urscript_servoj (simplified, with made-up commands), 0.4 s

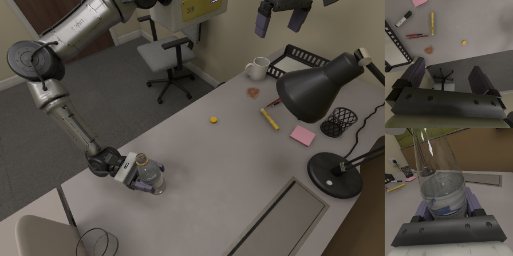R joints 11 79 -54 85 43 49 -155, 458 -511 124, 85 53 0, 53 -85 0, 59. L joints 97 11 -77 99 -82 101 68, 444 -49 401, 1 -4 -100, -38 -93 3, 94. Torso joints 337. Camera 689 -540 633, -47 36 -80, 64 77 -3
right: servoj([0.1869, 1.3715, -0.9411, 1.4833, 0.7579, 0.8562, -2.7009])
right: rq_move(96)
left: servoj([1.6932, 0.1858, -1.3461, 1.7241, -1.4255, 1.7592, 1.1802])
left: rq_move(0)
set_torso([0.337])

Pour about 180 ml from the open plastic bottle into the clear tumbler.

right: servoj([0.1268, 1.3709, -0.8982, 1.3364, 0.8899, 0.8921, -2.7132])
right: rq_move(107)
left: servoj([1.6934, 0.1851, -1.3465, 1.7227, -1.4259, 1.7595, 1.1794])
